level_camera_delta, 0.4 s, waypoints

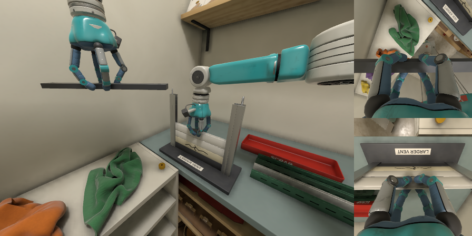R 85 227 425, -1 100 0, -5 0 100, 12, tips 0 -12 122, 12 0 122, 0 13 123, -13 0 122. L -177 27 297, 1 100 1, 79 -1 61, 36, tips 0 25 122, 25 0 122, 0 -25 122, -24 0 122. Base. Head -12 21. Camera 365, 0 36 93, 100 0 0

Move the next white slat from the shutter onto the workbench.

R500436499500500500488t500518489i473500481m500472481r525500484 L500499500500500500485t500480490i473507486m497525487r530507483
